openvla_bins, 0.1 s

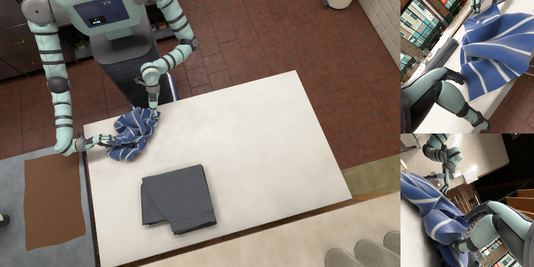R -414 45 1078, 78 26 57, 62 -49 -62, 48, tips 12 9 104, 18 70 105, 3 69 105. L -226 -123 1162, 4 33 94, -6 -94 34, 81, tips 12 11 103, 18 -90 104, 3 -90 105. Base. Camera 1943, -4 -28 -96

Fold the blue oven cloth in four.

128 127 129 119 124 123 152 128 128 128 128 128 128 128 128 128 128 128 128 128 128 128 255 128 128 128 128 128 128 128 128 128 128 128 128
